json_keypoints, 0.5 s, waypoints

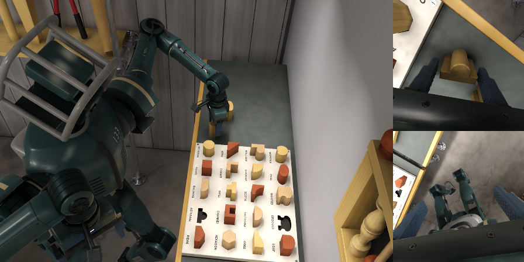R 290 -218 367, 0 0 -100, -35 -94 0, 110. L 207 475 50, -1 0 -100, -72 70 0, 64. Base. Camera 649 -426 1124, -34 58 -74, 86 51 1
{"right": {"points": [290.2, -218.1, 487.3, 312.6, -157.4, 367.1, 267.7, -279.4, 367.5]}, "left": {"points": [207.3, 475.3, 169.6, 176.6, 504.6, 49.8, 236.7, 445.9, 49.5]}, "base": [0.0, 0.0, 0.000]}

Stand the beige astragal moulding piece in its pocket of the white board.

{"right": {"points": [290.4, -218.0, 487.2, 312.8, -157.4, 367.0, 267.9, -279.4, 367.3]}, "left": {"points": [207.3, 475.3, 172.2, 185.7, 495.0, 52.3, 227.6, 455.5, 52.1]}, "base": [-0.1, 0.2, 0.000]}
